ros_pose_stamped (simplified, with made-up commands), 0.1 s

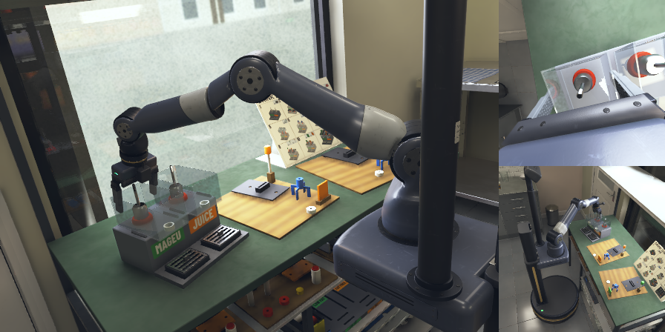R 648 385 178, 28 7 -96, 23 -97 0, 103. Base. Camera -348 718 620, 75 -55 -37, -62 -77 -13
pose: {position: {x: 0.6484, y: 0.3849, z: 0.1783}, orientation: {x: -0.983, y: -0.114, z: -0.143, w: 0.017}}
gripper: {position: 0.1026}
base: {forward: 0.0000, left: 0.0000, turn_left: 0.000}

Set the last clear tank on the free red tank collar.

pose: {position: {x: 0.6470, y: 0.3842, z: 0.1738}, orientation: {x: -0.984, y: -0.115, z: -0.136, w: 0.015}}
gripper: {position: 0.0925}
base: {forward: 0.0000, left: 0.0001, turn_left: 0.000}
